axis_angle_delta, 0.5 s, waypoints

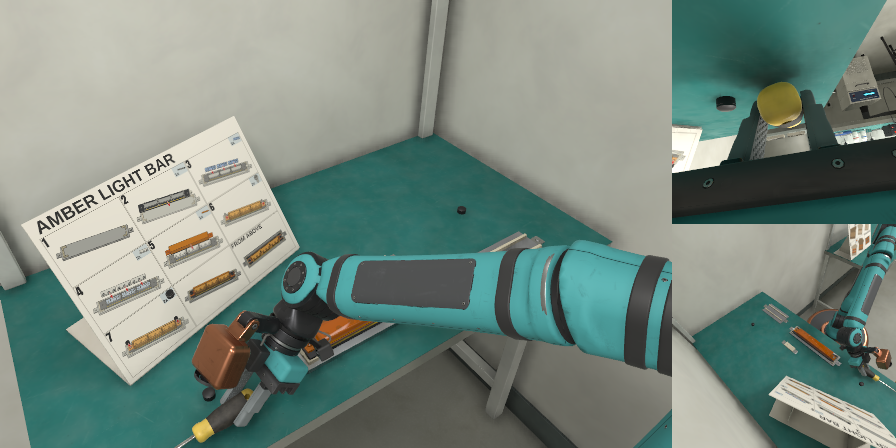R 464 256 30, 0 70 -72, -100 0 0, 33. Camera 26 399 732, 62 -47 -63, -61 -79 -1

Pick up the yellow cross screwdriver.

position: 1.3 -1.7 10.1; rotation: -1.00 -0.02 0.06 30.4; gripper: 2.3
